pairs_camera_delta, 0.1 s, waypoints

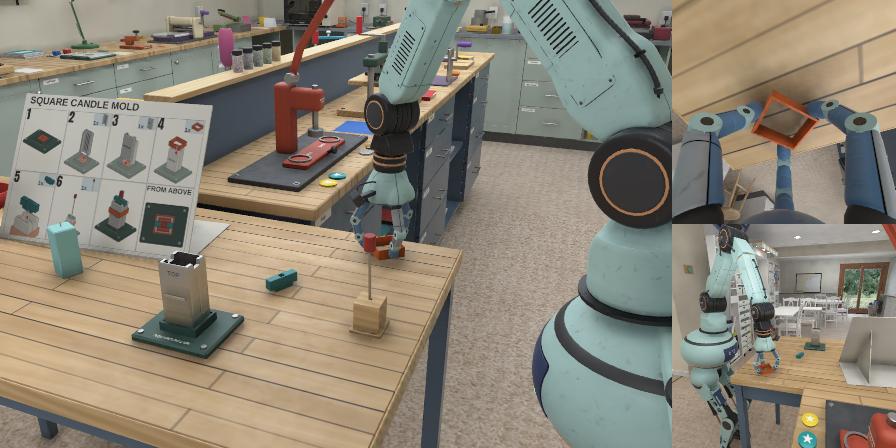R 96 37 1146, 0 92 39, -30 -37 88, 57, tips 0 -35 146, 33 19 146, -31 18 146. Base. Camera 507, 0 -92 -39

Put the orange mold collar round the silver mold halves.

position x=+0 y=-14 z=-6 rotation rx=-0.1 ry=-0.3 rz=-0.5 grip=-15 thumb thumb_x=+0 thumb_y=+7 thumb_z=-2 index index_x=-11 index_y=-6 index_z=-3 middle middle_x=+11 middle_y=-6 middle_z=-3 | base forward=+0 left=+0 turn_left=+0.0
